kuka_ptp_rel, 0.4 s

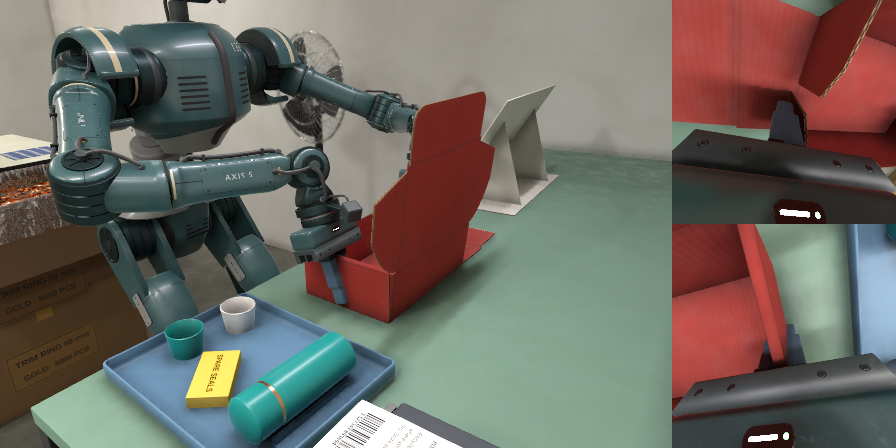R joints 64 32 -79 96 51 -81 66, 521 -121 23, 33 0 -94, -3 -100 -1, 9. L joints 60 37 -65 90 72 -85 44, 506 156 39, 5 -19 -98, -4 -98 19, 0. Torso joints 332. Base. Camera 934 -671 401, -57 74 -35, 80 60 -3

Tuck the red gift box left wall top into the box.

R: PTP_REL {A1 0.05, A2 -0.01, A3 0.02, A4 0.01, A5 0.05, A6 -0.06, A7 -0.01}
R: GRIP(0.0)
L: PTP_REL {A1 -0.90, A2 -5.52, A3 -2.97, A4 3.07, A5 -1.62, A6 0.14, A7 8.85}
L: GRIP(0.2)
